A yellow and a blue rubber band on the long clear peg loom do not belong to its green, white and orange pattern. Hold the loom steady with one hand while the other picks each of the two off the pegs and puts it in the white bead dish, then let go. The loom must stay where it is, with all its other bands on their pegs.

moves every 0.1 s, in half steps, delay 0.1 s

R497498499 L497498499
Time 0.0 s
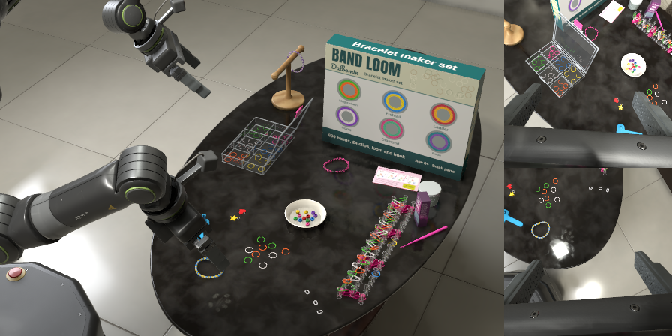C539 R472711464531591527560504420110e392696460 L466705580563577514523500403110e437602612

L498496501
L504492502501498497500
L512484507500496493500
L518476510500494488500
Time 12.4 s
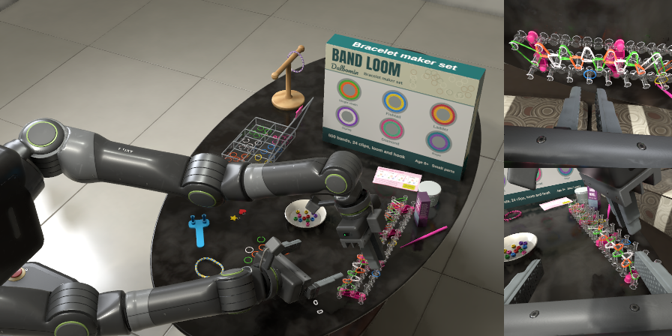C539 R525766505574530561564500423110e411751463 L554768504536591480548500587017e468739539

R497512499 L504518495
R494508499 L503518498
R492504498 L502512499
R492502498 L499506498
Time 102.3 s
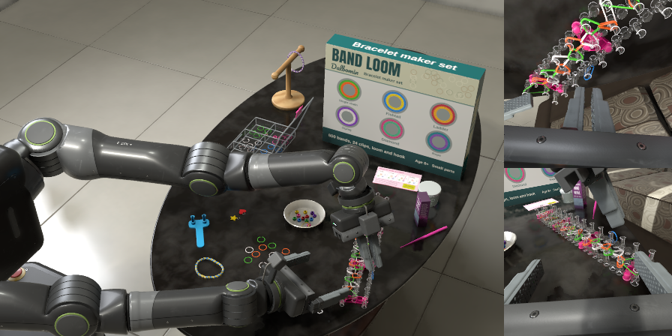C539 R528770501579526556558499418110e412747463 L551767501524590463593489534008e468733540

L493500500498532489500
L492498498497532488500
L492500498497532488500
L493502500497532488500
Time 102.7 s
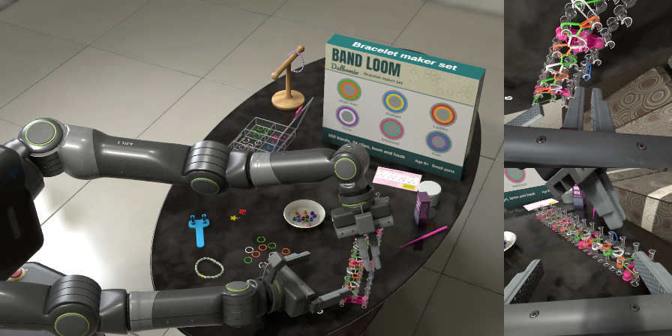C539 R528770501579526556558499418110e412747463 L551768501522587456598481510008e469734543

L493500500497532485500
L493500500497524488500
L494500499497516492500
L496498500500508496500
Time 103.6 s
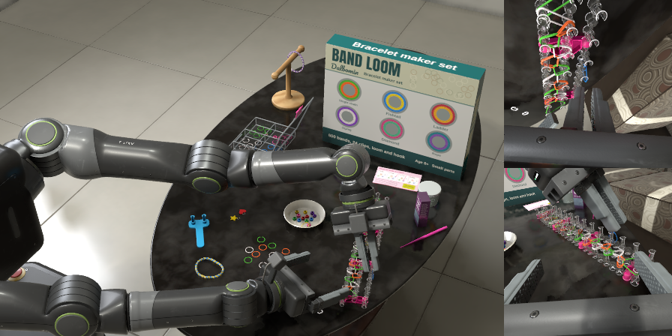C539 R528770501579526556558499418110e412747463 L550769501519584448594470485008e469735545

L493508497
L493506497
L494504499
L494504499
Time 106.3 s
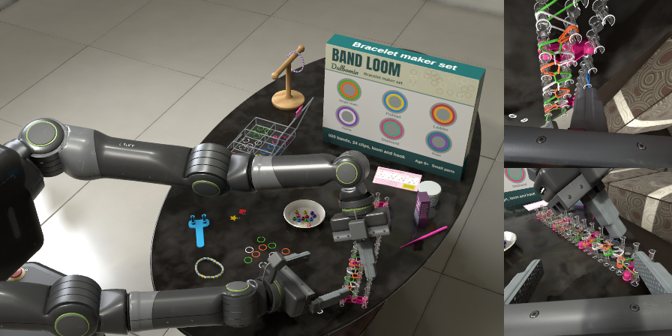C539 R528770501579526556558499418110e412747463 L550772500519584448594470485000e469737544

L497490499
L497490499
L499488498
L497488499
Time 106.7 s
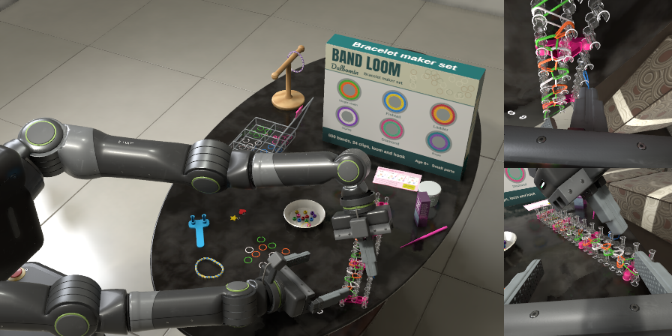C539 R528770501579526556558499418110e412747463 L551771500519584448594470485000e469734543

L494484499e496454483
L494486502e495450484
L492476503e499484498
L492476505e502528511
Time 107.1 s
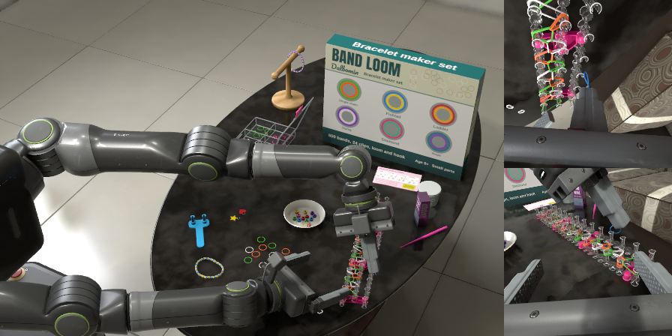C539 R528770501579526556558499418110e412747463 L551768499518583448594470485000e468723541

L492478505e503532512
L490478506
L489480505
L489486505
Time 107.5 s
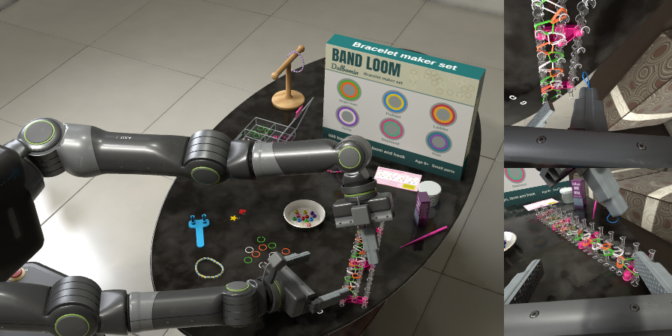C539 R528770501579526556558499418110e412748463 L550762501519584448594470485000e469728543

L491492501
hold
hold
hold
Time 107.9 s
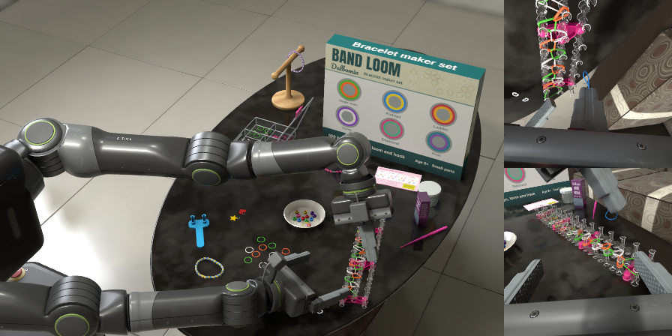C539 R528770501579526556558499418110e412748463 L550762501519584448594470485000e469729544

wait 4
L494498509502492506500
L490498518503484512500
L488496526503476515500
L489498531505472518500
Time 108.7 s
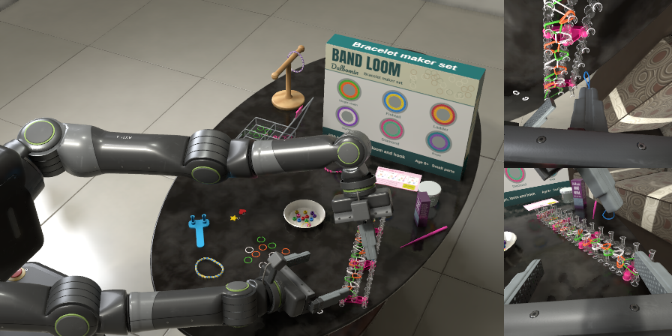C539 R528770501579526556558499418110e412748463 L550762503518585450596475491000e469728544

L489500531506472520500
L487498528505472518500
L486502530505470518500
L486500533505470518500
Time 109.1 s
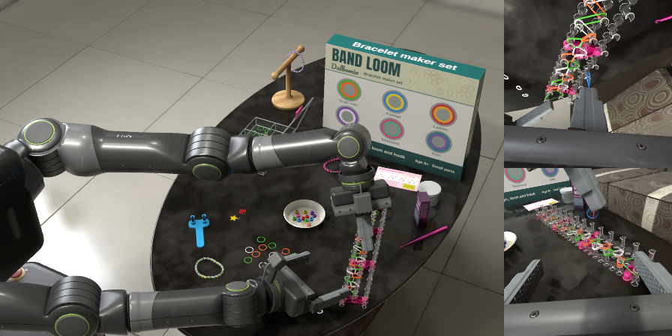C539 R528770501579526556558499418110e412748463 L548762509515589457599489511000e469728546

L486500530506470517500
L486502530506470517500
L485500529506470517500
L485500531506468517500
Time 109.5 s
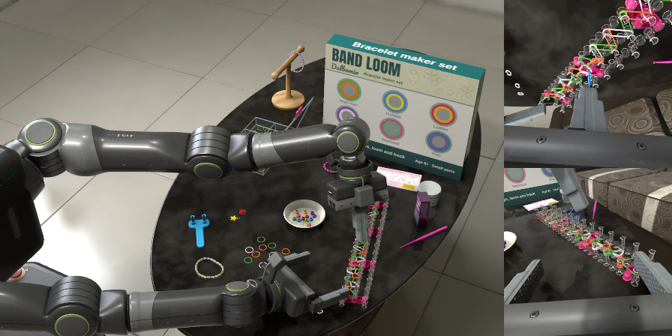C539 R528770501579526556558499418110e412748463 L547762516512593464594501534000e470728548

L483502530506470517500
L483504530508470516500
L484500527507468515500
L483502530507468515500
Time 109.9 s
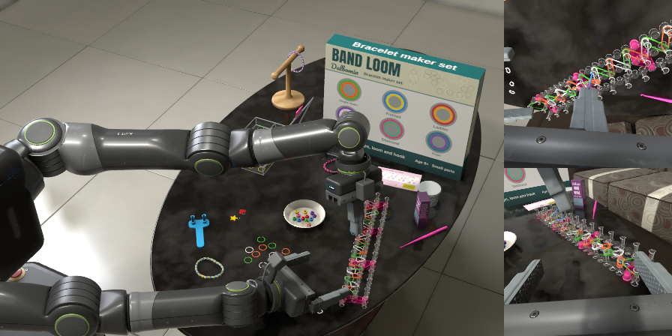C539 R528770501579526556558499418110e412748463 L544763523507595471582511556000e470727549

L483502530507470515500
L482502528507470515500
L482502528508468516500
L481504529508468516500
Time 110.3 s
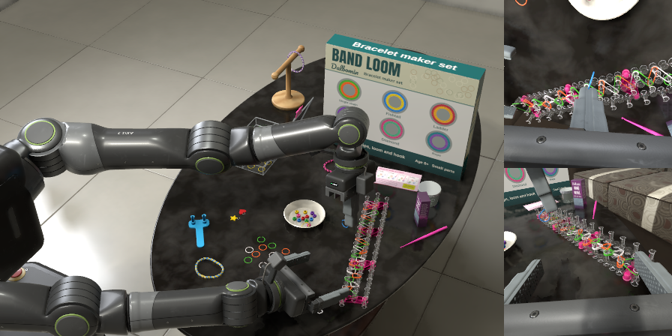C539 R528770501579526556558499418110e412748463 L542764529502597478565516575000e470727551

L480500527509470513500
L480502527509470513500
L481502526509468513500
L480502527509468513500
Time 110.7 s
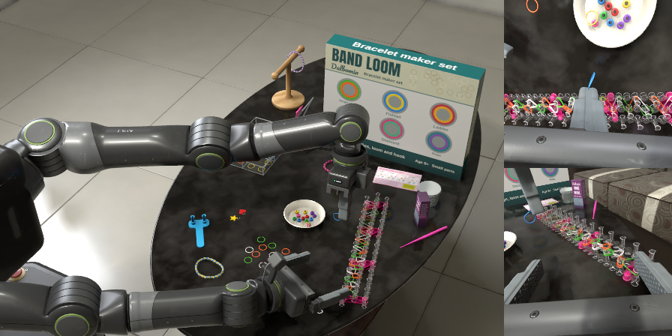C539 R528770501579526556558499418110e412748463 L539765536496599484543517589000e470725552

L477502527510470512500
L477504527511470514500
L478502526510468512500
L476500522510470512500
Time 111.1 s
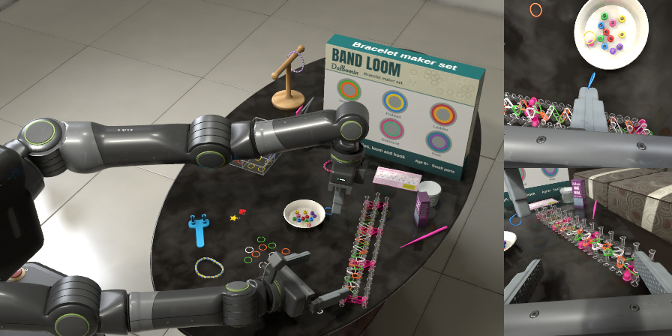C539 R528770501579526556558499418110e412748463 L536766542488599489518513597000e470724553

L481504519509476511500
L483502514507484507500
L477512512504492509500
L473524513504496514500e499506498
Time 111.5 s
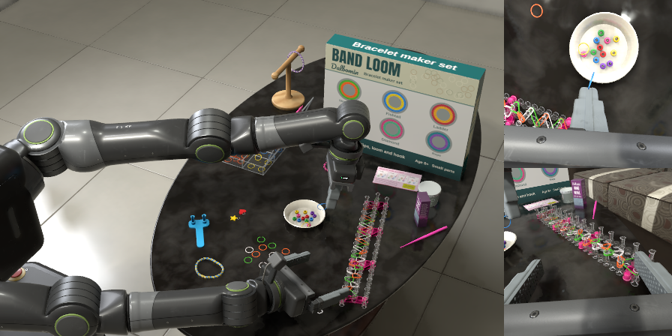C539 R528770501579526556558499418110e412748463 L533767546482598493499507600000e470722554

L472524511504498514500e498496494
L474518507502500511500e500496496
L480510506500500507500e501514502
L486504504e503530508
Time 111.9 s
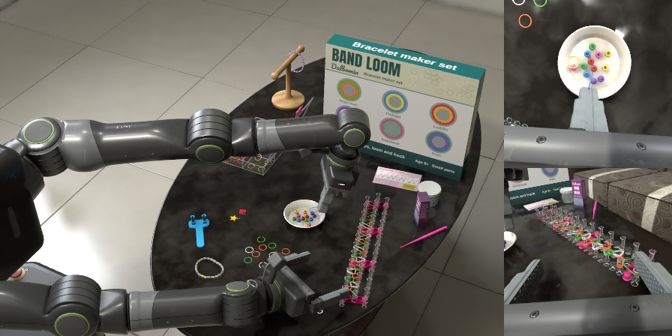C539 R528770501579526556558499418110e412747463 L528772549472596495496504600000e470723554

L489502502501500502500e502526506
hold
hold
L493498500
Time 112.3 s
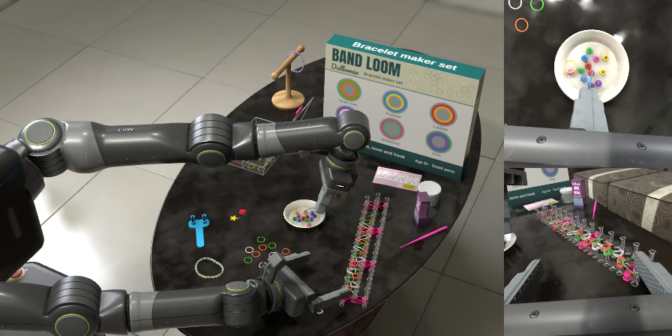C539 R528770501579526556558499418110e412748463 L527773549471596495496504600000e470726555

hold
hold
hold
L493500500
L493502500500500500510
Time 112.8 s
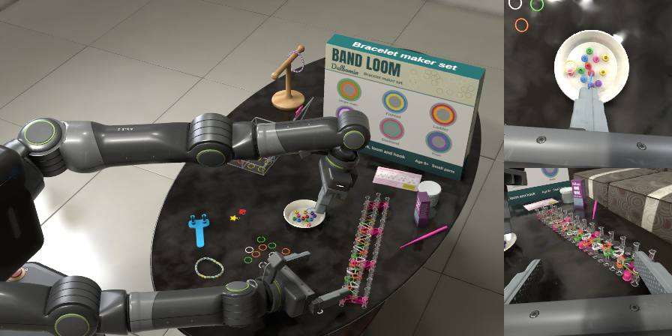C539 R528770501579526556558499418110e412748463 L527773549471596495496504600000e470725554

L493502500
hold
hold
hold
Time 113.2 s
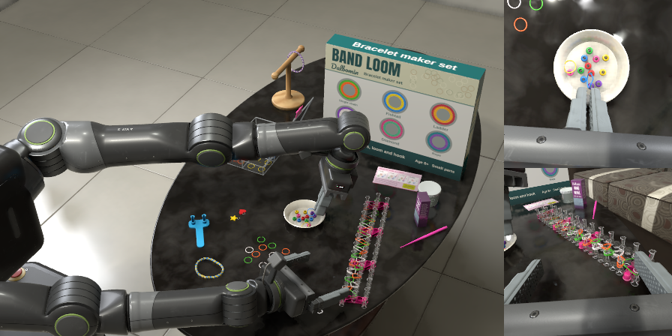C539 R528770501579526556558499418110e412748463 L527773549471595495496504600010e470725554

hold
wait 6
L498486494498500497500
L504474488497502492500e500502500
L514468484497502485500
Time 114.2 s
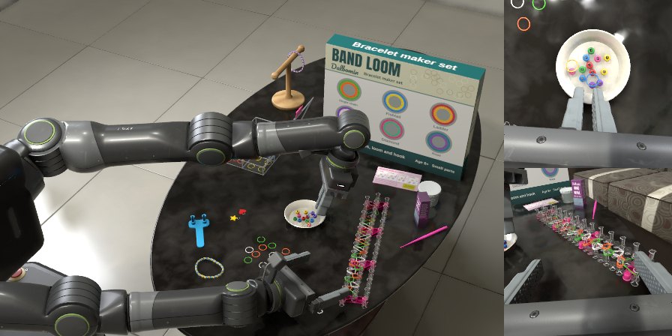C539 R528770501579526556558499418110e412748463 L528771548473596494496505600010e470724554

L523470480498504478529
L536472475497506473500
L545476471499508469500
L545482466500508467500
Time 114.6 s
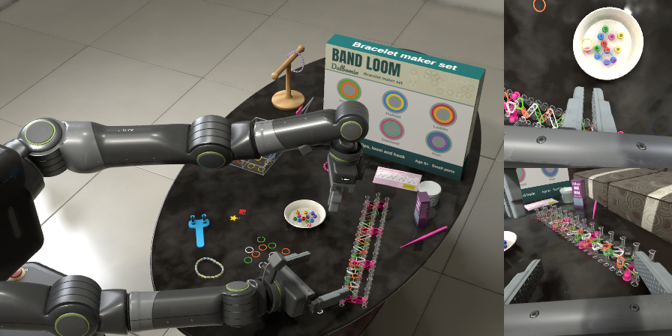C539 R528770501579526556558499418110e412747463 L536765543489599493501507600011e470726554

L544492465502510466500
L542500461502512466500
L540502458500512467500
L534508457501512468500
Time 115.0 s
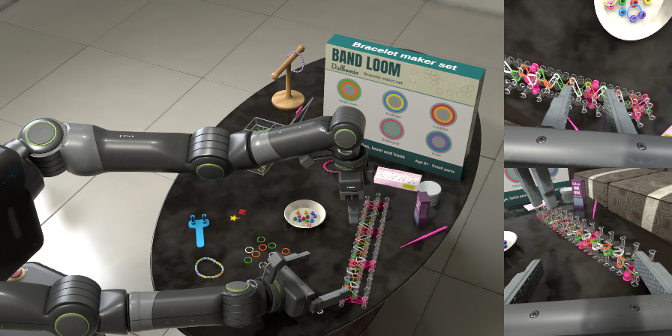C539 R528770501579526556558499418110e412747463 L546764535514599494511504599039e470732552

L529510453501514468500
L524514449498514468500
L520512449497514469500
L515510460497512476500
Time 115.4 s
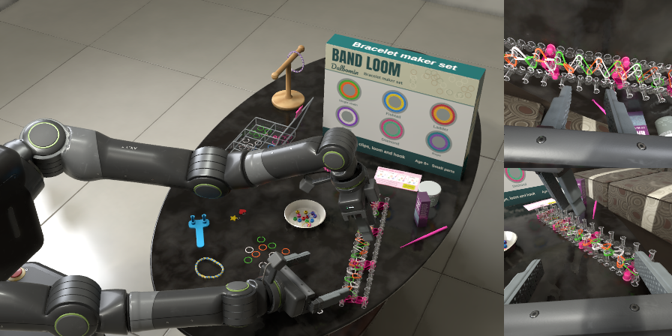C539 R528770501579526556558499418110e412747463 L553767524537593491522501598039e469743550

L508506471496508483500
L502502484
hold
hold
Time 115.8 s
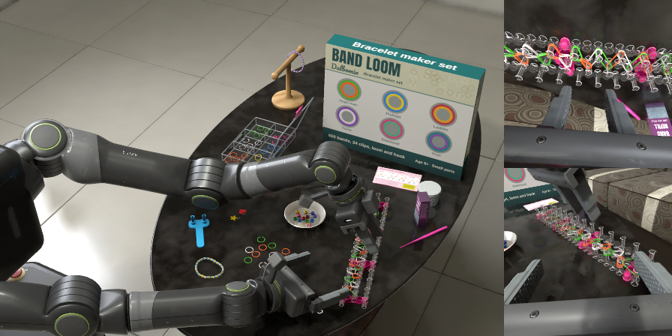C539 R528770501579526556558499418110e412747463 L555768519546588487527500596039e467750549

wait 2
L498498501
L501498502
hold
L500498500
hold
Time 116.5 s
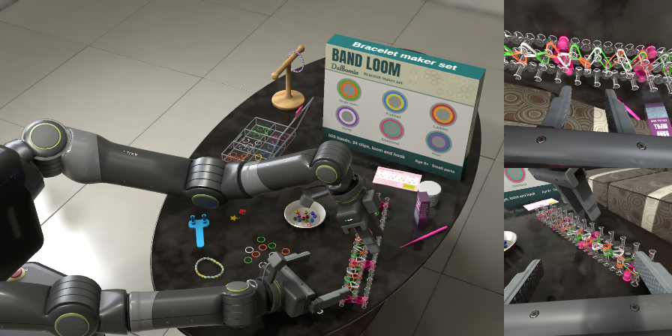C539 R528770501579526556558499418110e412747463 L555768519545588487527500596039e467749549

hold
L499504498499502498500
L501512497
L501516497
L501514497
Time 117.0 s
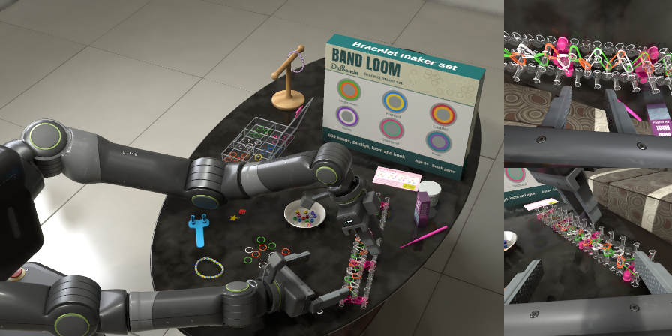C539 R528770501579526556558499418110e412747463 L556770519546588486527501596039e467750549

L501508497
L499504498
L499502498
hold
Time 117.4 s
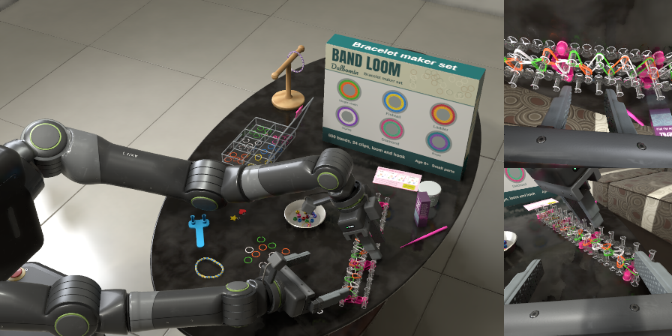C539 R528770501579526556558499418110e412747463 L556773518546588486527501596039e467751549

L497498499
hold
hold
L498498501500500500497
L498498501500500500496
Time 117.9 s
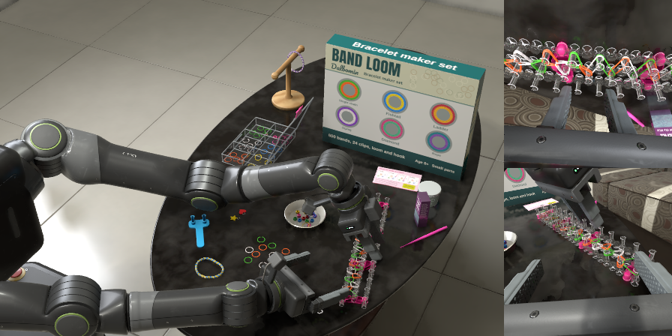C539 R528770501579526556558499418110e412747463 L556773518546588486527501596039e467751549

hold
hold
L497498499502500499497
hold
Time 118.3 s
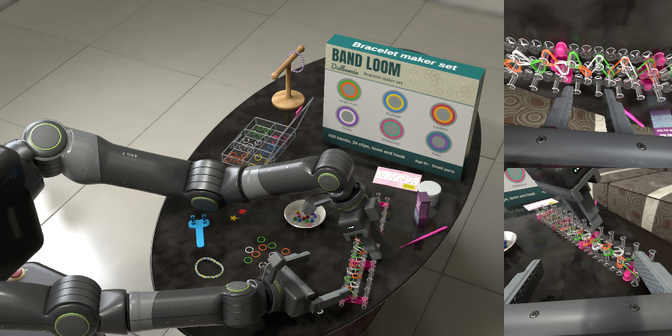C539 R528770501579526556558499418110e412747463 L556773519546588487527500596032e467751549

L497498499500500500497
hold
hold
L497498499500500500496
L497498499500500500508
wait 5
R493490500
R490482499
R484468498
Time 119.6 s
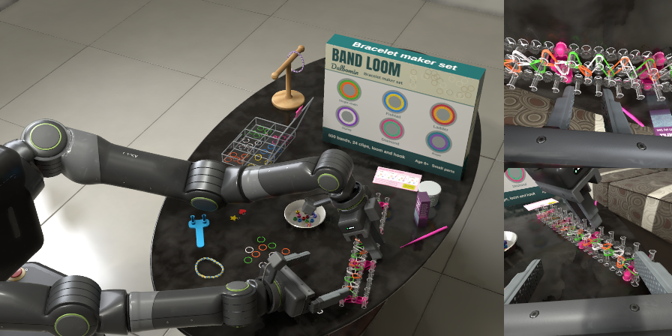C539 R528770501579526556558500418110e412748463 L556773519546588487527500596032e467751549

R481462496
R477462494497492502500
R475466490494484506500
R469466485491478508500
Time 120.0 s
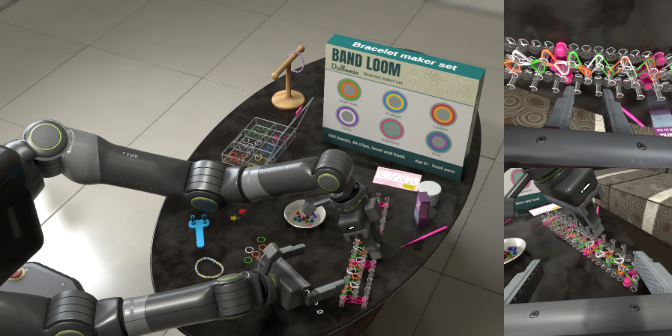C539 R525763500577527557560499420110e410756462 L556773518546588487527500596032e467751549

R461468480488474510500
R452470474485472514500
R447474470486474516500
R445480466486474516500
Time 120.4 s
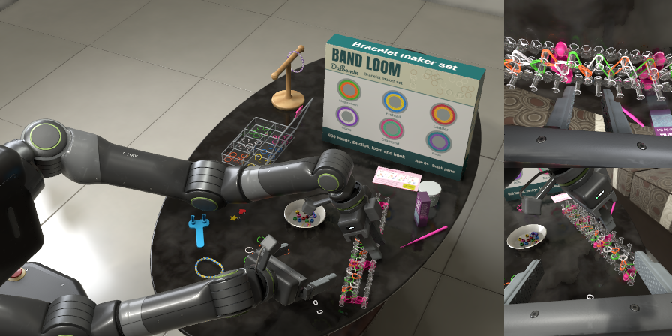C539 R517757495563539567573499432110e411751455 L556773518546588487527500596032e467751549

R441484464486474516500
R437484457486474516500
R437488457488476518500
R448490464488480515500
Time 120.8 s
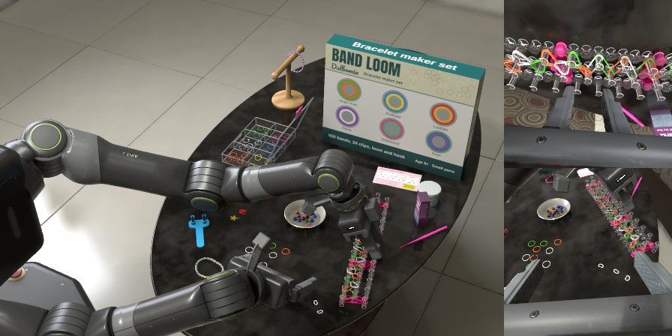C539 R505753487544553572585502447110e412748448 L556773518546588487527500596032e467751549

R462494474492486510500
R478496488
R491498497499498503500
hold
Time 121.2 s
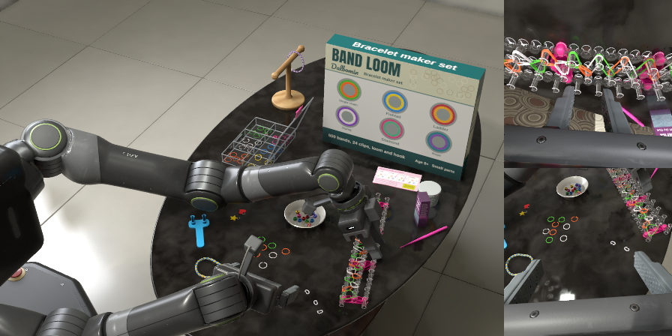C539 R497752481532560573589506456110e412747444 L556773518546588487527500596032e467751549

hold
hold
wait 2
R496496500
hold
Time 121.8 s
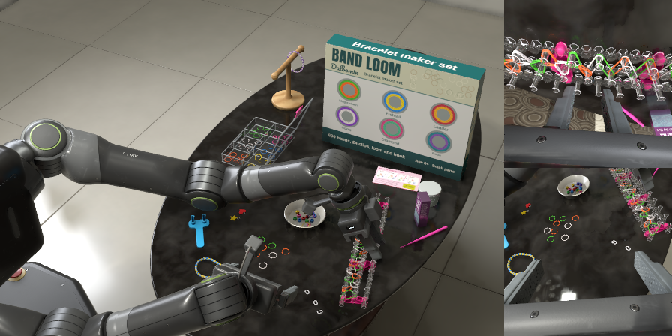C539 R497752481531561573590506456110e412746444 L556773518546588487527500596032e467751549

hold
hold
L498498501500502500500
L500498500
L502498499500504500500
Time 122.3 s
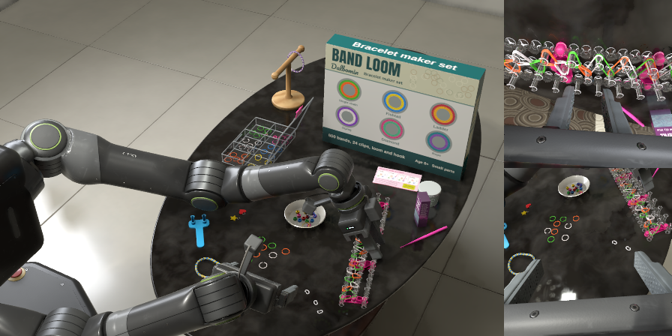C539 R497752481532561573590506456110e412746444 L556773519546588487528500596032e467751549

L502498499500506500500
L503496501500506500500
L504496500499506498500
L504496500499508498500
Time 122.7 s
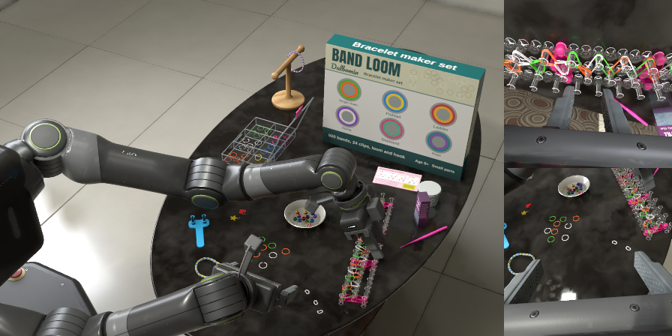C539 R497752481531561573590506456110e412746444 L558773518545588485532500595032e467749549

L504496500500510500500
L506496498500510500500
L503496498500508500500
L503496498500508500500
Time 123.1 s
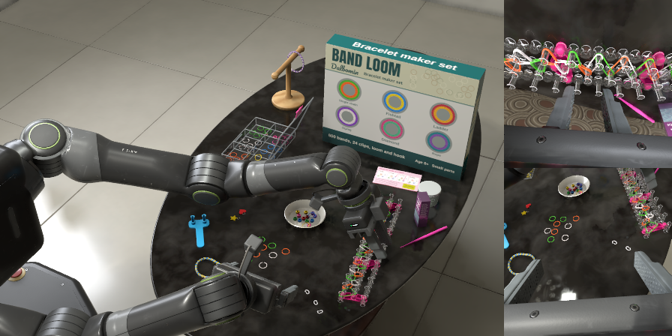C539 R497752481531561573590506456110e412746444 L559773518543588481539500592032e468745548

L504496500500510500500
L504498500500508500500
L504496500499506498500
L502496499499506498500
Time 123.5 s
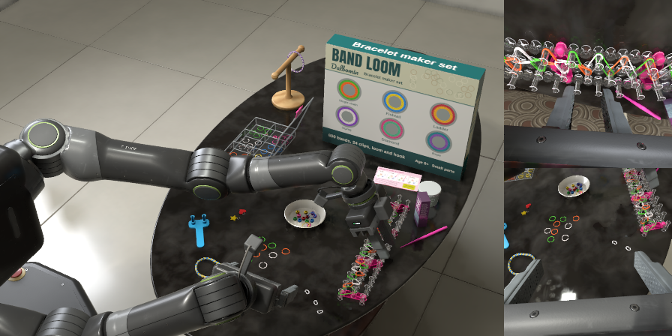C539 R497752481532561573590506456110e412746444 L561773518542588479544500590032e469742547

L500498500500506500500
L497498499500504500500
L497498499500502500500
hold
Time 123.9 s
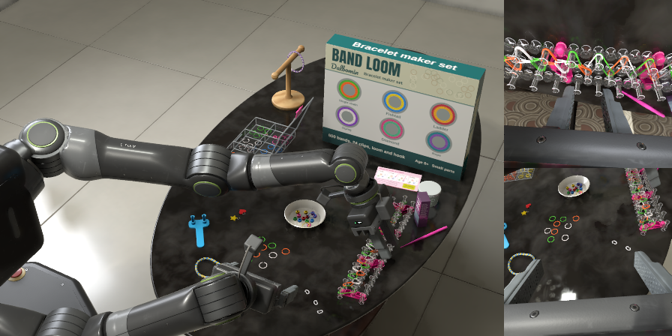C539 R497752481532561573590506456110e412746444 L562773518542588477548501588032e469739547

hold
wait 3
L493496500
hold
hold
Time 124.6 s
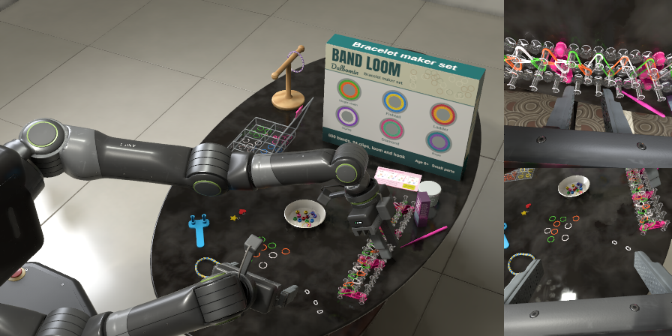C539 R497752481531561573590506456110e412746444 L562773518541588477548501588032e469738546

hold
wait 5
L494496499502500499510
L494496499502500499506
hold
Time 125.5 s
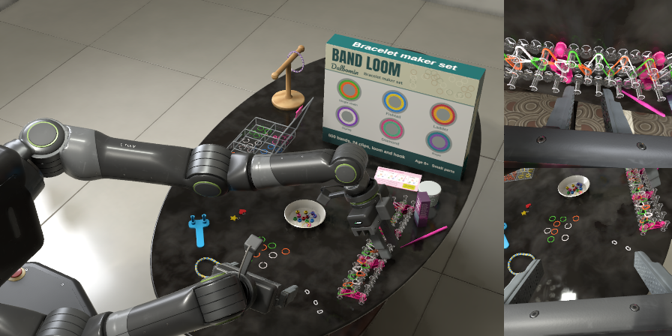C539 R497752481531561573590506456110e412746444 L562773518542588477548500588032e469739546

hold
hold
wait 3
L492492503
L489484505
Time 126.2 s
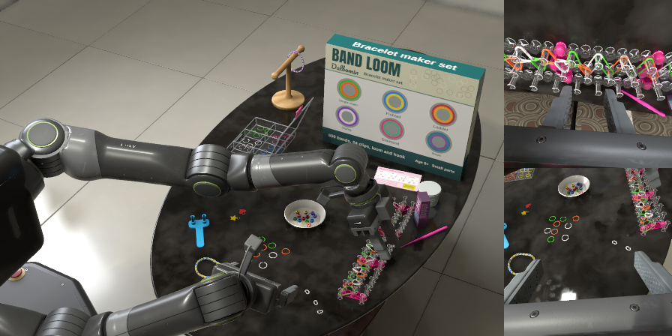C539 R497752481531561573590506456110e412746444 L562773518542588477548500588038e469739546

L487476506
L484468505
L483458506
L481452507498502501532
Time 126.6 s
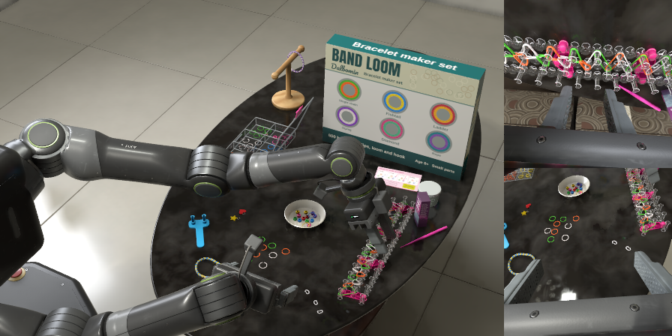C539 R497752481531561573590506456110e412746444 L560768519542588477548500588038e469741549

L474448505498504504500
L467442497496506505500
L458430494494510509500
L452424495495514510500
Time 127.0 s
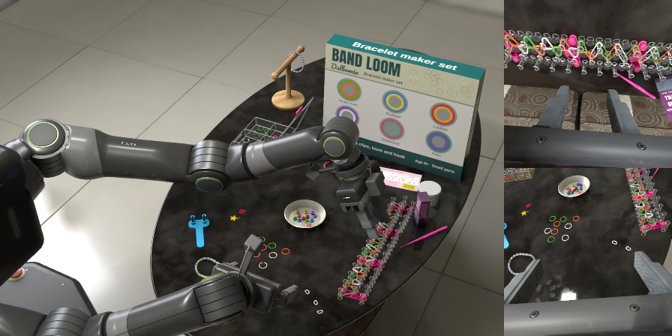C539 R497752481531561573590506456110e412746444 L555757519539588475550502587052e469739551

L457436499497512509500
L468458499497508507500
L483480499
L493492500500502500500
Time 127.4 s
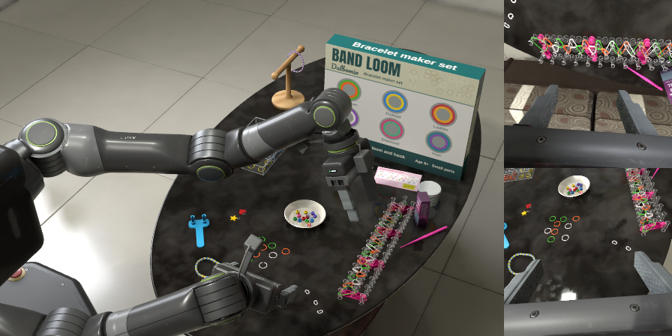C539 R497752481531561573590506456110e412746444 L547744519531590469557509582070e470733553

hold
hold
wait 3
L499498498
hold
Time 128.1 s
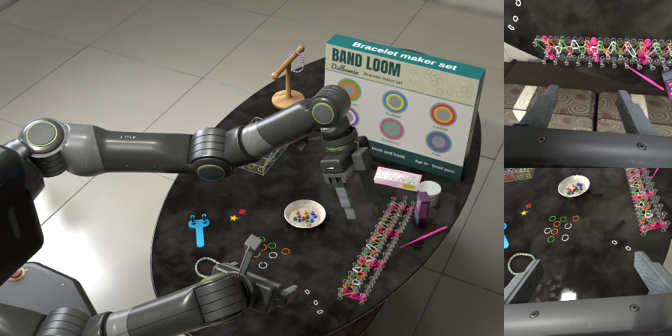C539 R497752481532561573590506456110e412746444 L546744519531590469557509581070e470733553

hold
hold
hold
hold
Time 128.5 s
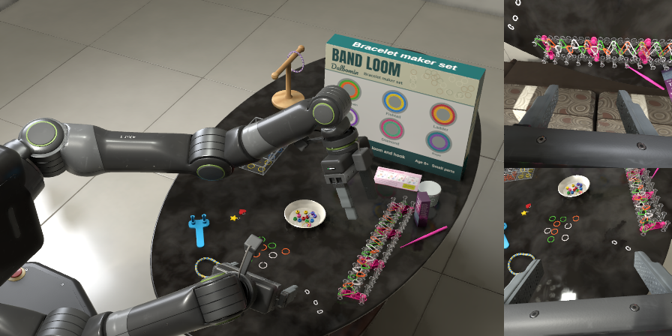C539 R497752481532561573590506456110e412746444 L546744519531590469557509581070e470733553

hold
hold
hold
hold
